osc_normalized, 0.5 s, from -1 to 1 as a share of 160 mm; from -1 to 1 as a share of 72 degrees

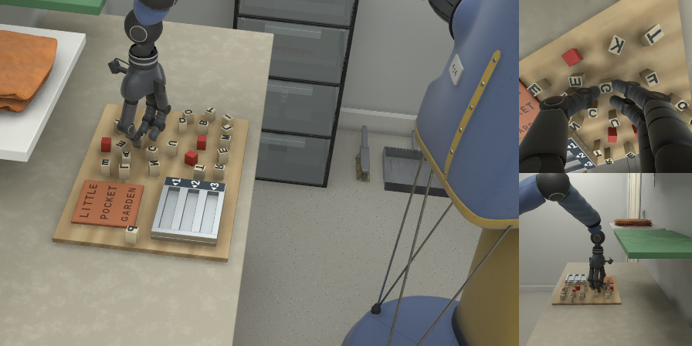R 786 -194 50, 0 0 -100, -72 -70 0, 16, tips 0 -20 177, 15 19 178, -15 18 178. Base. Camera 955 1358 1148, -22 -76 -61, -97 21 9

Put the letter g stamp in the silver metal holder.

[0.000, 0.006, 0.078, 0.000, 0.000, 0.000, 1.00, 0.000, 0.037, -0.017, 0.000, -0.029, -0.016, 0.000, -0.025, -0.012, 0.000, 0.000, 0.000]
